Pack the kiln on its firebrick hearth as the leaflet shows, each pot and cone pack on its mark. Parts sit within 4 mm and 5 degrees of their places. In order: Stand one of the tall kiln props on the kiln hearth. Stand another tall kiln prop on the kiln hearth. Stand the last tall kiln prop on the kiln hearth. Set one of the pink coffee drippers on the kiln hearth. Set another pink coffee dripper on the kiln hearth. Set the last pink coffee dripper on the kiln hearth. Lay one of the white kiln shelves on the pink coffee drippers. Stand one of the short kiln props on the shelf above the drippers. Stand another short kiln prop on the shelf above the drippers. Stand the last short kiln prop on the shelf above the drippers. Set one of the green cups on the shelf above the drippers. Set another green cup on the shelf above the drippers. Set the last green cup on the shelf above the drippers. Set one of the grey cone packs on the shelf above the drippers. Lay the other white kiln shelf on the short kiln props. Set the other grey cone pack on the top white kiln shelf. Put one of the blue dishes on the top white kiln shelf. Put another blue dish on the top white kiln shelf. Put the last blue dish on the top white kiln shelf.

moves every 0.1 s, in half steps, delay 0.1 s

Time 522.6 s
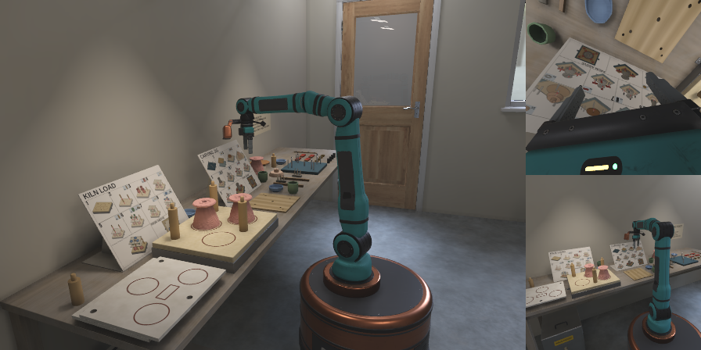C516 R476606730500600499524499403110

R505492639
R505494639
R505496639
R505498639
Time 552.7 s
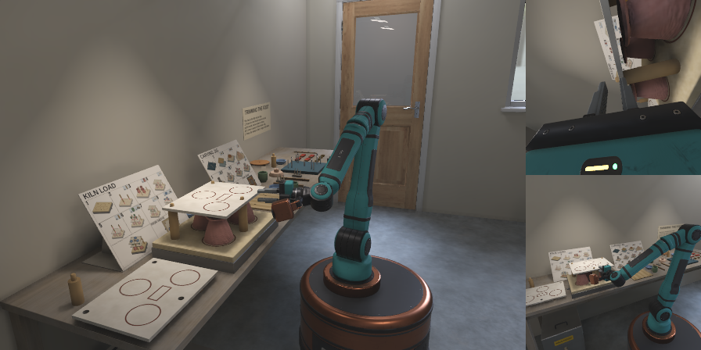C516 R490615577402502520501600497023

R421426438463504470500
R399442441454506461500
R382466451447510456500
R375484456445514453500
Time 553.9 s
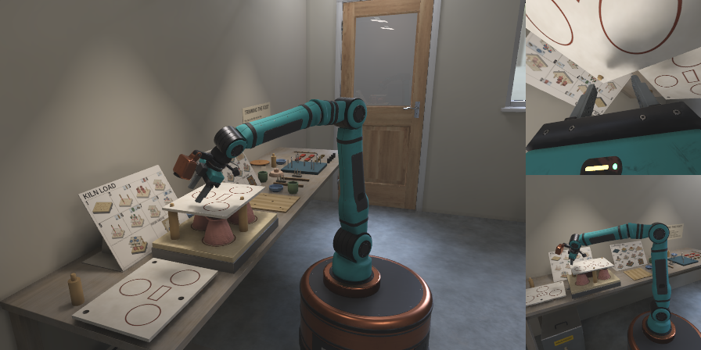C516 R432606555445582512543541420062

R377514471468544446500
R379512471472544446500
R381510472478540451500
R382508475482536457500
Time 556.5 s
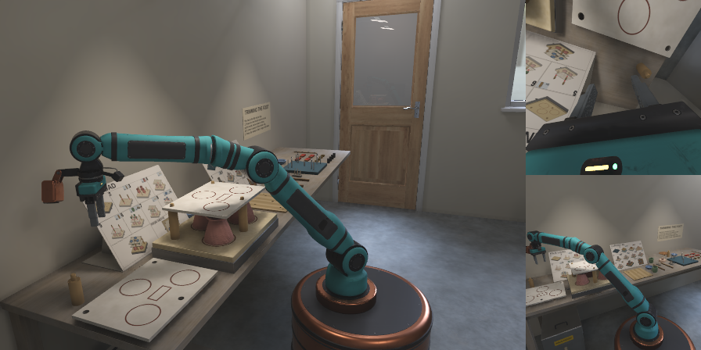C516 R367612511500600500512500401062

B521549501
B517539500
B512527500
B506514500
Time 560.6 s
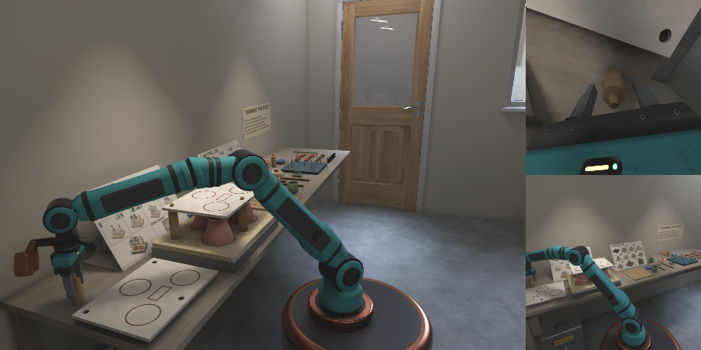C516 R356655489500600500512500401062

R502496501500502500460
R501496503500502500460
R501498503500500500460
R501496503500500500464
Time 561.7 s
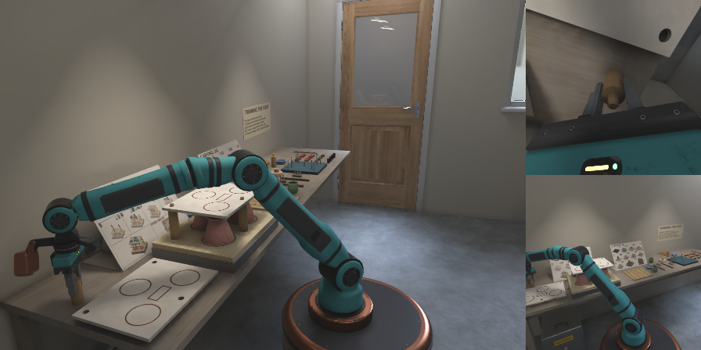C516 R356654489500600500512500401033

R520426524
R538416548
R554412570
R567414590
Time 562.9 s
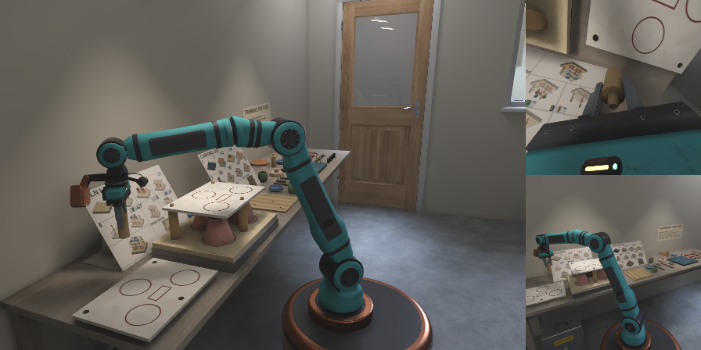C516 R384617526500600500511500401033

R579428602500502500500
R581428603
R579430602
R574434597
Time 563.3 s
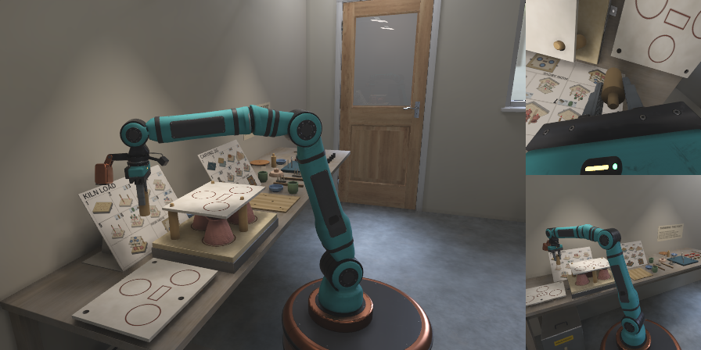C516 R397606543499600499510500400033

R569440590
R561452578
R553466568
R540494551
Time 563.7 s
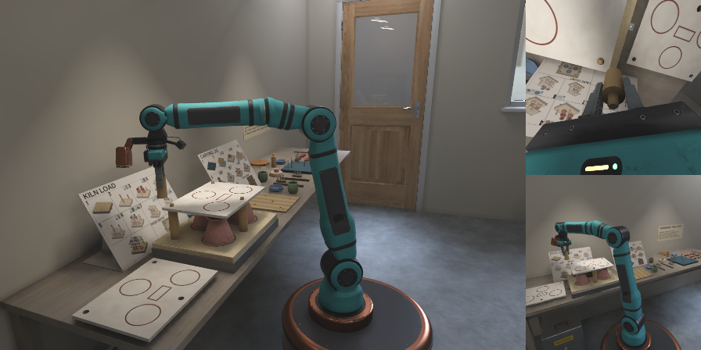C516 R408597558499600499510499400033

R527518537
R515532520
R507530508
R504518502
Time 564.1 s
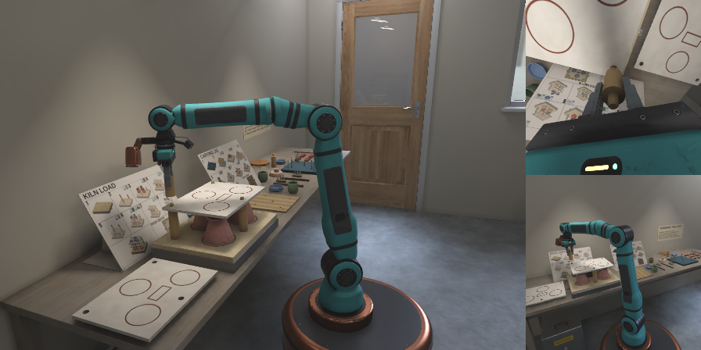C516 R413600564500600500510500400033

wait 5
R503498499
hold
hold
R501506498
R502514496
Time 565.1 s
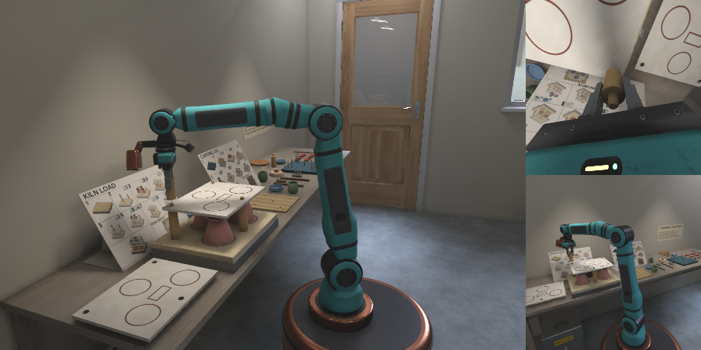C516 R413602564500600500510500400033

R502522496
R503522497
R503520499
R502518501
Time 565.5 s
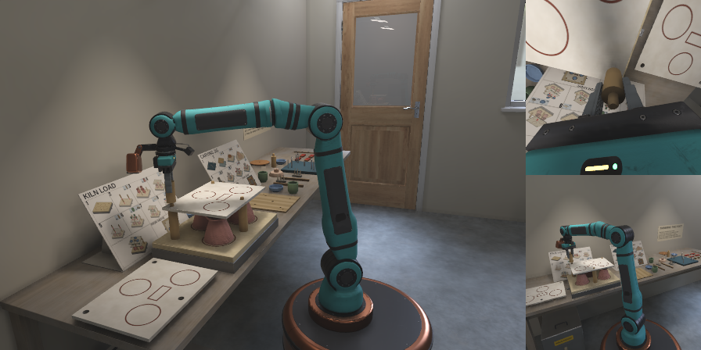C516 R413605563500600500510500400033

R502516501
R502512501
R503508499
R503502499500500500518
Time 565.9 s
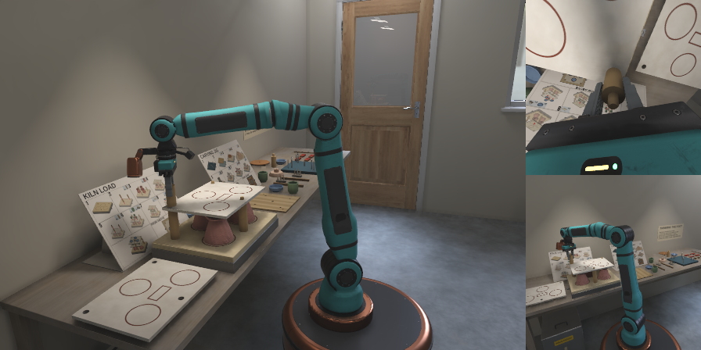C516 R413608563500600500510500400033

hold
hold
hold
R502498501
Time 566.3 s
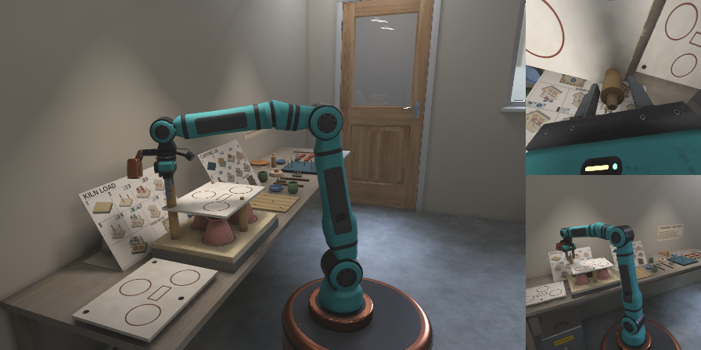C516 R413609563500600500510500400051

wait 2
R502484501
R502468501
R502446501
R502430501
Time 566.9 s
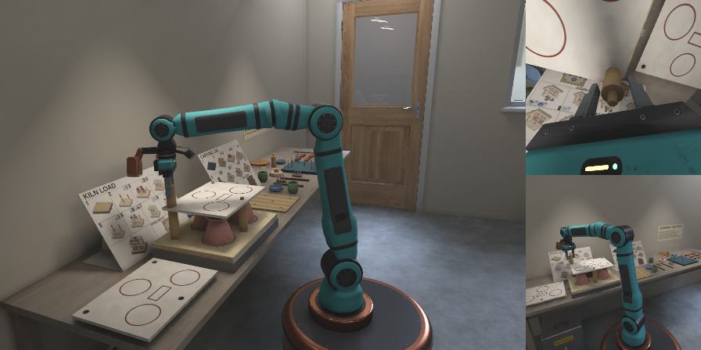C516 R413606563500600500510500400051

R502416501
R501412503
R501422513
R497440525
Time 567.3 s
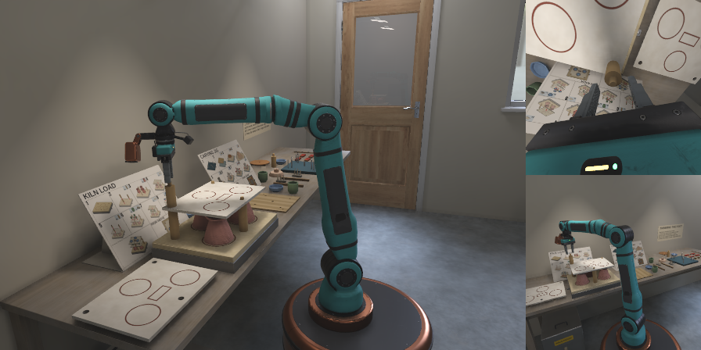C516 R413593563500600500510500400051

R495466546
R490488566500500500511
R485504590
R483512606
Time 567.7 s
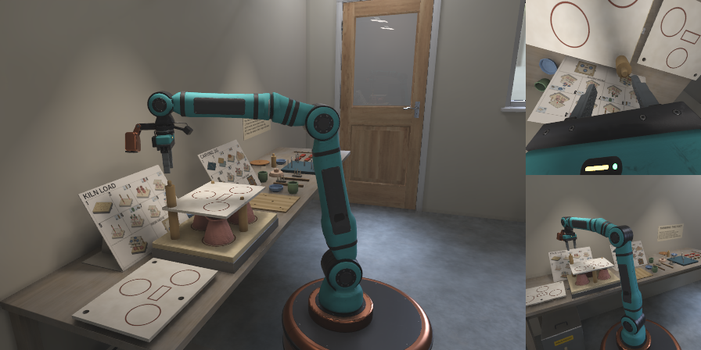C516 R411588571500600500510500400062

R479518618
R479522620
R481522614
R482520602
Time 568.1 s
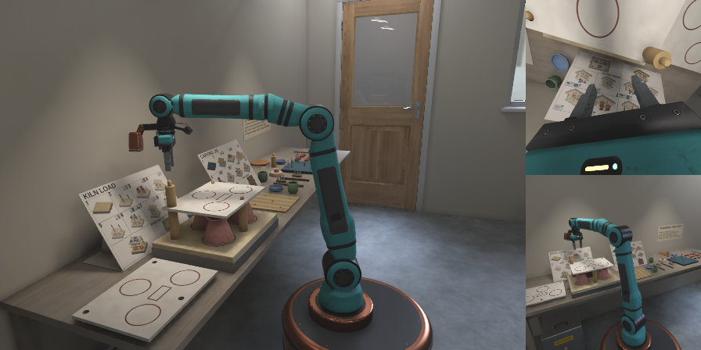C516 R407591590500600500510500400062

R487516586
R488514569
R492510551
R496506538
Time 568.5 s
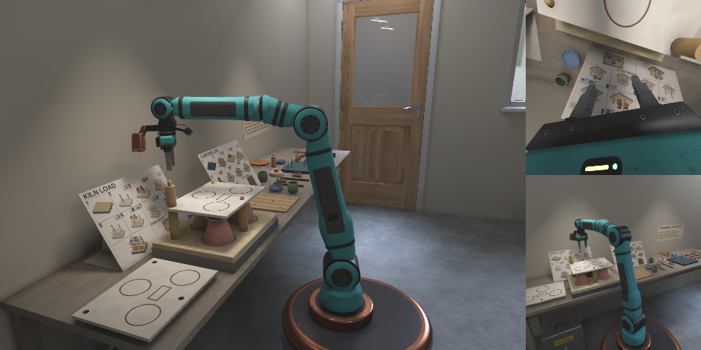C516 R405594605500600500510500400062

R499502522
hold
hold
hold
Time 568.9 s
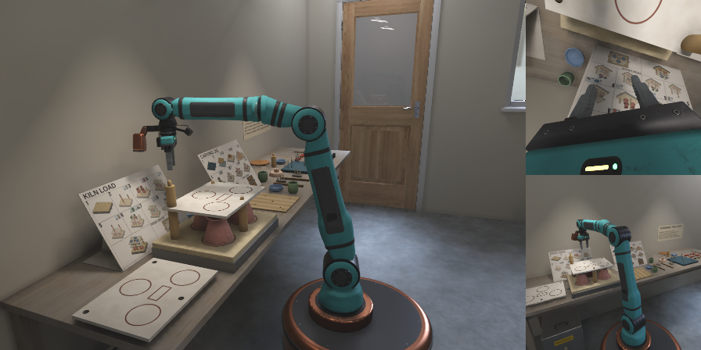C516 R404595609500600500510500400062

hold
B498496500
B495489500
B491479500
B488470500
B484462500
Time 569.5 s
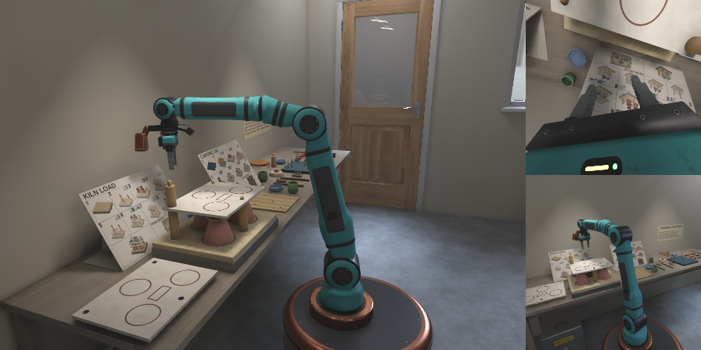C516 R406595612500600500510500400062

B481456500
R502498501 B478449500
B476443500
B474438499
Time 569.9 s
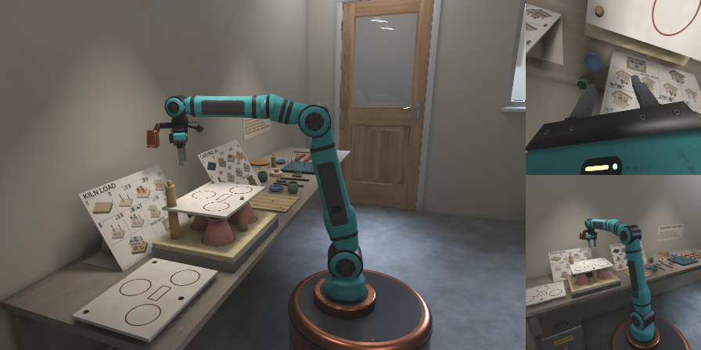C516 R413595629500600500510500400062

B472435499
B471432499
B470431500
B470430500
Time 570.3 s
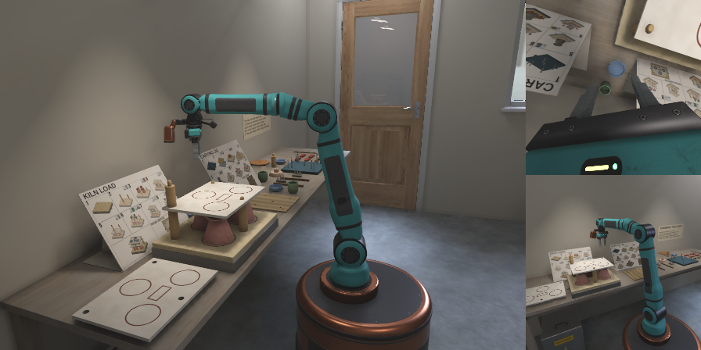C516 R424595656500600500510500400062

B470431500
B471433499
B473436499
B475440500
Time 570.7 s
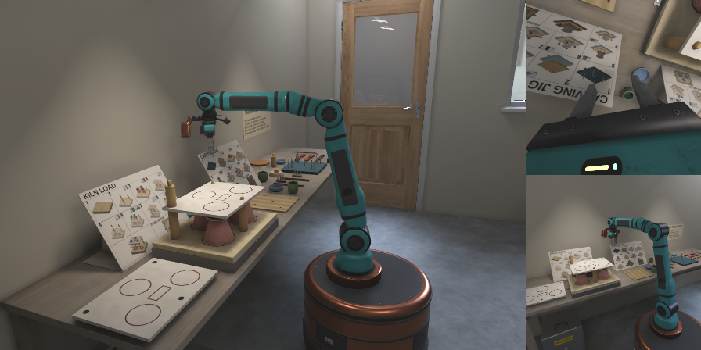C516 R436595684500600500510500400062

B477445500
B479451500
B482458499
B485465500
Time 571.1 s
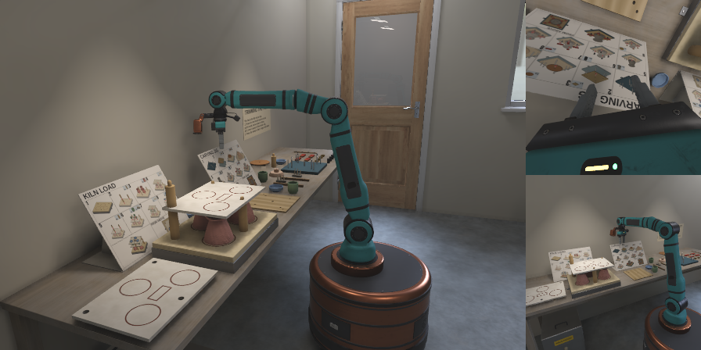C516 R446595707500600500509500400062

B489473500
B492482500
B496491499
hold
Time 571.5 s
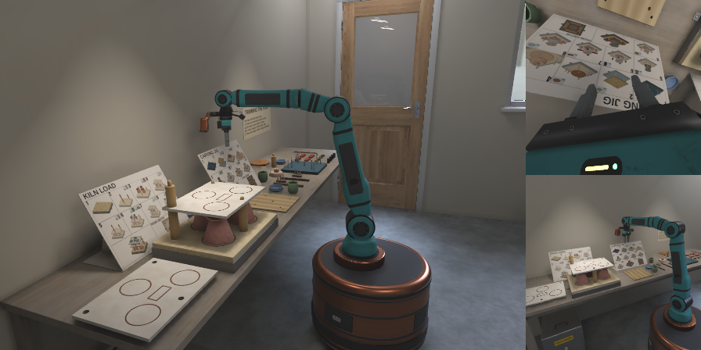C516 R451595718500600500509500400062

hold
hold
hold
R510498511
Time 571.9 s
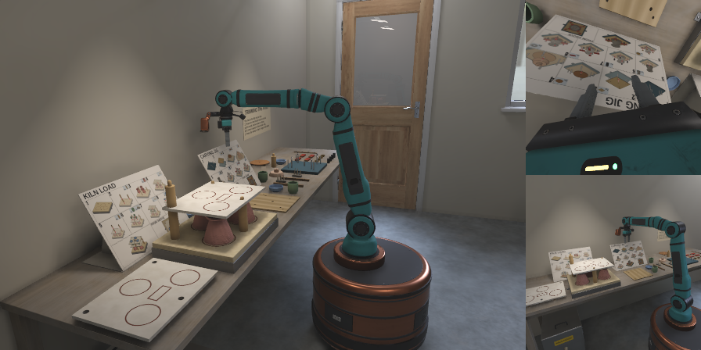C516 R451595719500600500509500400062

R517498525
R527500547499498502500
R535500564497496503500
R544502586496492505500
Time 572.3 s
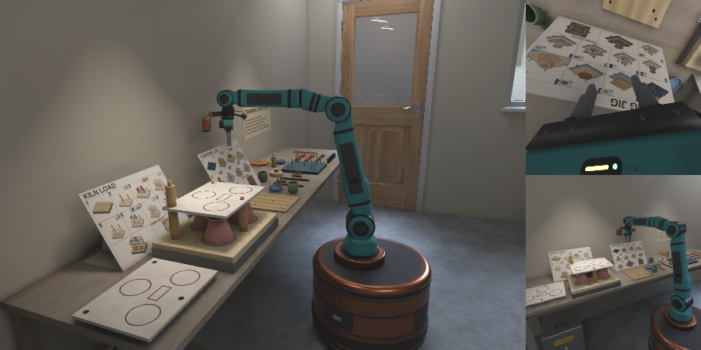C516 R453595723500600500510500400062

R553502601493488506500
R559504612491480509500
R562504616487476514500
R563502618485470518500
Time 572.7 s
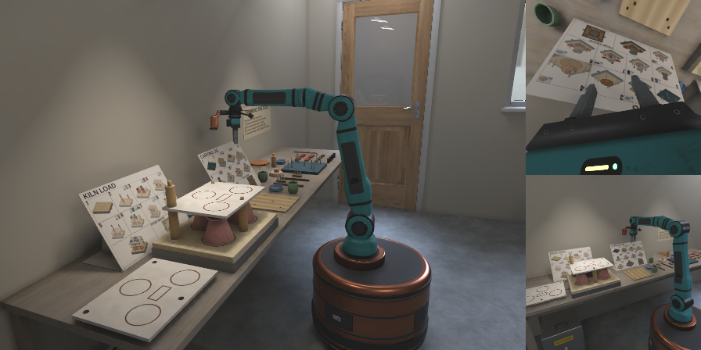C516 R461596738497600496516496401062

R563504618483468519500
R555508621485468519500
R545514624485468519500
R527522624486468522500
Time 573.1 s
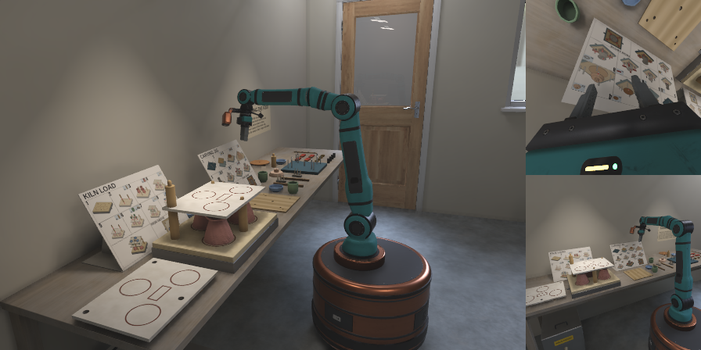C516 R471597759488598485534490407062

R507532624487468523500
R482546617488468525500
R460556607488468525500
R442566594488468525500
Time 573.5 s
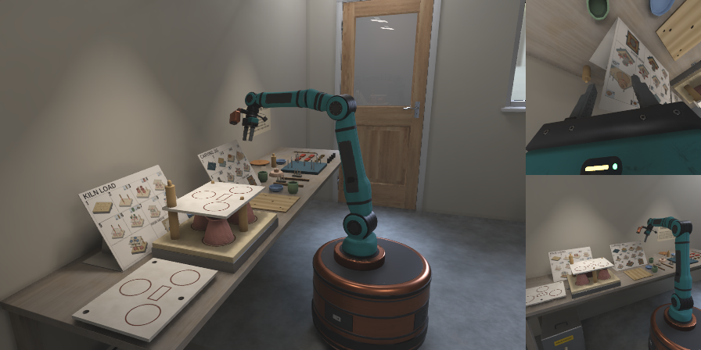C516 R473602780479594474553488416062

R426570581488470525500
R413568555490472526500
R404564527492476527500
R399552491494478524500
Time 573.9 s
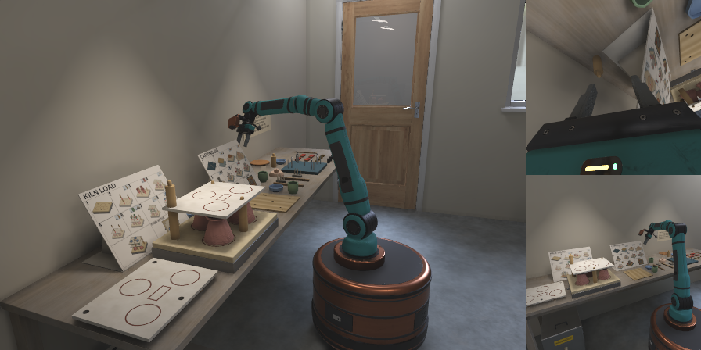C516 R461614794471588462568492428062

R397544462495482520500
R403538443495486515500
R418538439497490512500
R442542449
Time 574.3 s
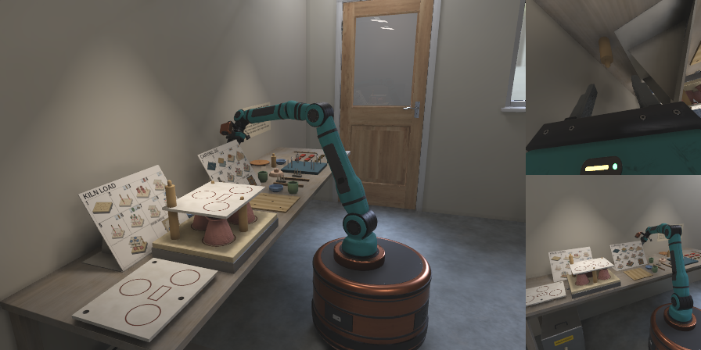C516 R444623791466583456577498436062

R461546465
R479542478498500504500
R492532490
R502520496499500502500
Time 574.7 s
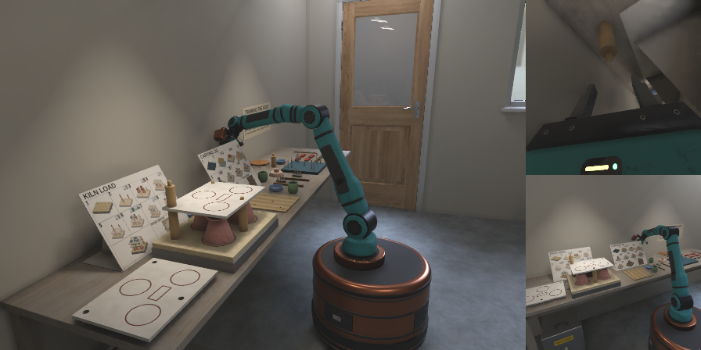C516 R435631784464581454579500438062

hold
R503500499
hold
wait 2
R503506499
